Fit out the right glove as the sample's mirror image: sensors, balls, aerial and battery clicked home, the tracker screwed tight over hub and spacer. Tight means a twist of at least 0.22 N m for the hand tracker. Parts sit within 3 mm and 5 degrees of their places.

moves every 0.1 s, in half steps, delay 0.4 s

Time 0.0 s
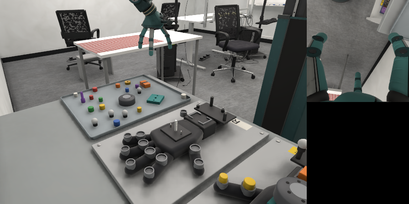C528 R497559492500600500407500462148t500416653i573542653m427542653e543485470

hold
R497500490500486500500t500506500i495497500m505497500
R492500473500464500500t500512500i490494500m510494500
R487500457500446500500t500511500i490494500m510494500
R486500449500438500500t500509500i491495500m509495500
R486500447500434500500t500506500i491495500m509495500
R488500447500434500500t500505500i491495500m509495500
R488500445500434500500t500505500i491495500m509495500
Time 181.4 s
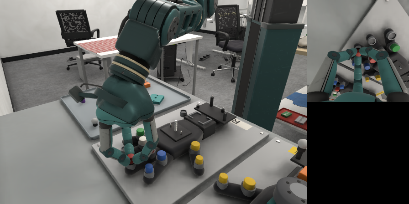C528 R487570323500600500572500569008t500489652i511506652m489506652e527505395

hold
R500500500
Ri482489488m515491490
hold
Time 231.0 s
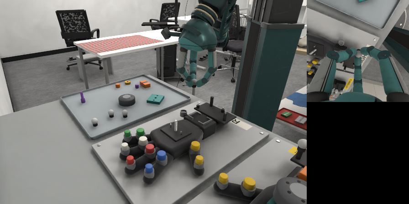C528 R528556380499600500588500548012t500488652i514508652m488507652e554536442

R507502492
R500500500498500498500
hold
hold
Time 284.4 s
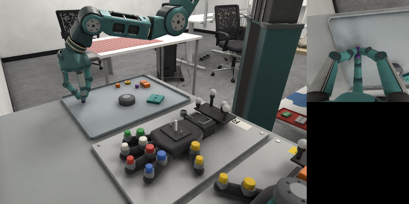C528 R437576405500600500600500503004t500490653i510506653m492505653e513523434

R589464461502492500500
R593472459502490500500
R595476459500490498500
R595478459500490498500
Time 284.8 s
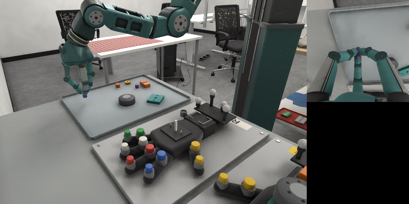C528 R441570403500600499600500505003t500491652i509505652m492504652e516525434

R595482459500490498500
R597484459500490498500
R598484457500490498500
R596486457500488498500
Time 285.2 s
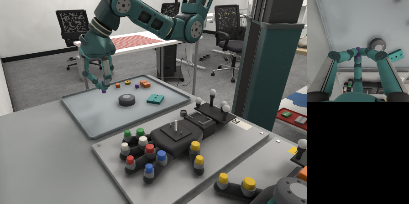C528 R459563395499600500599501511003t500491652i509505652m492504652e528530434

R596488457500488498500
R596490457500490498500
R595494459500492498500
R595498459500492500500
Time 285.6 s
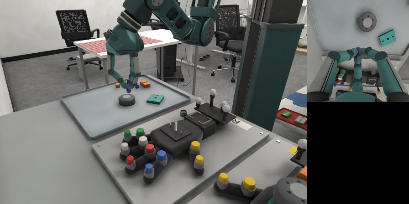C528 R482559385499600500598501519003t500491652i509505652m492504652e537532433

R585502465500492500500
R564508471500494498500
R542510481
hold
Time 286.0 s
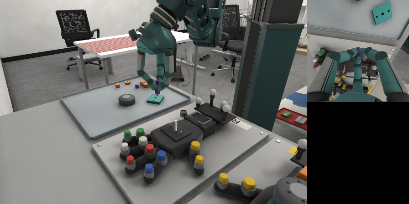C528 R500557377500600500597500526003t500491652i509505652m492504652e545533432

hold
hold
hold
R500516498
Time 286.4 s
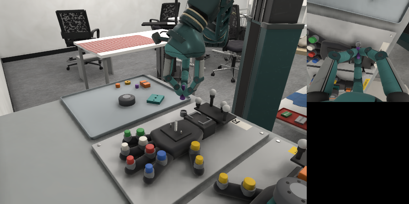C528 R518558370499600500595500530003t500491652i509505652m492504652e549534430

R500532498
R500536500
R500532500
R500524500
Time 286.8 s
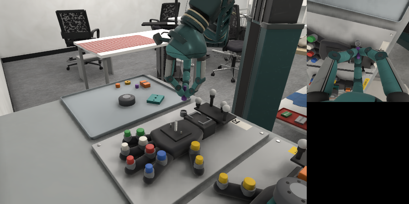C528 R518558370500600500595500530003t500491652i509505652m492504652e549534430

R500514500
R500510500
R500510500
R500508500
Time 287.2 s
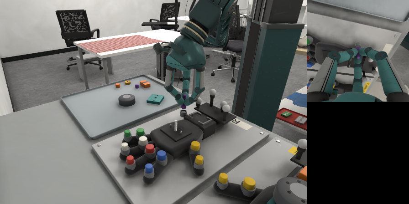C528 R518565370500600500595500530003t500491652i509505652m492504652e550534433

hold
hold
R502512502t500524485i470482474m530483475
R502520504t500534473i459476454m540477455
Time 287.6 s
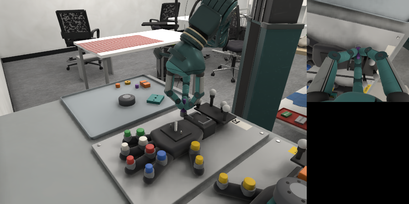C528 R518567370500600500595500530003t500491652i509505652m492504652e550535434

R504526506t500535472i459475453m541477453
R503530508t500535471i459476454m541476453
R503534508
R504532506
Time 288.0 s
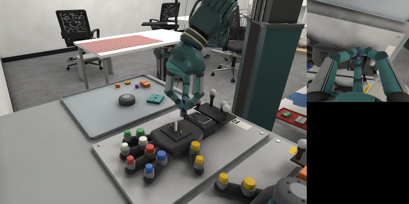C528 R518568370500600500595500530002t500491652i509505652m493504652e551535434

R502520504
R500508500
R500500500
R500496500
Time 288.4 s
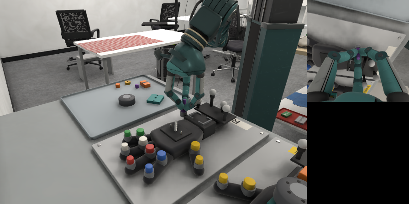C528 R518568370499600498595501530001t500492651i509505651m493504651e551535435

R500496500
hold
hold
R500500500t500520488i475485481m525486480
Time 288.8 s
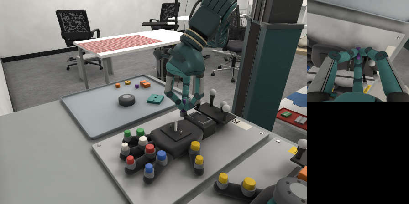C528 R518568370500600500595500530001t500492651i509505651m493504651e551535434

R500502500t500500499i499500500m501500500
Rt500499500i501500500m499500500
Rt500499500i501501500m499501500
Rt500499499i501501499m499501499
R500498500t500498499i501501499m498501499
R500468502t500490500i507504500m491505500
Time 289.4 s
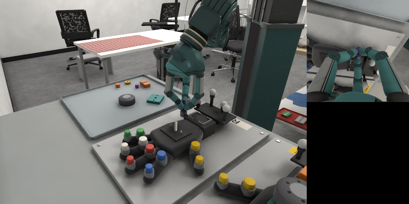C528 R518568370500600500595500530002t500491651i510505652m493504652e551535434

R497438510500502500500t500484501i513507501m486508501
R483440541500506500500t500487501i511506501
R466460576500510500500t500493501
R458480595500512500500i502501500
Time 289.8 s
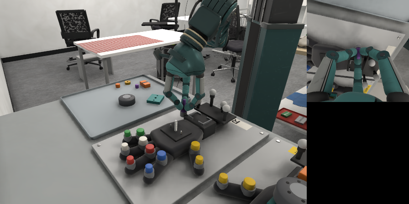C528 R518568370500600500595500530008t500488651i512507652m490506652e551535434

R456492601500512500500
R458500599500512500500
R458504599502514500500
R458510597502516500500
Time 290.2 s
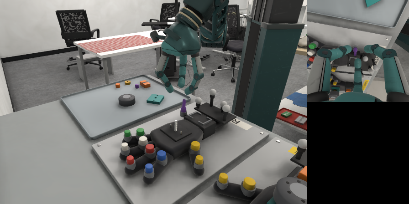C528 R515557376500600500596500528035t500474652i523513652m478513652e549535435

R458514597502514500500
R456518599502514502500
R458522597500514502500
R461530593500514500500
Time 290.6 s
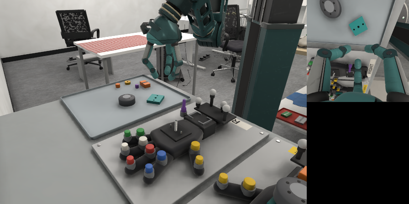C528 R505556400500600499599500517038t500473652i524514652m477514653e551537448

R463536585502512500500
R471540566502508502500
R481538543502506502500
R490524521
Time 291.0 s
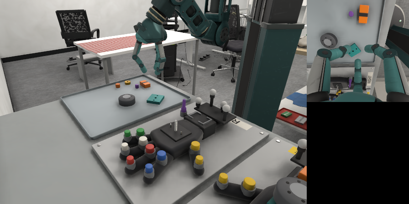C528 R496560421500600499600500506038t500473652i524514652m476514653e557538456

R498508506
R500502500
hold
R500502500
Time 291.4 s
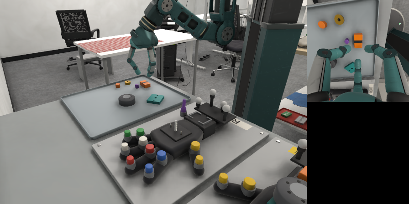C528 R490567435500600499600500500038t500473652i524514652m476514653e563537458

R500514500500498500500
R500530500500496500500
R502538500
R500538500
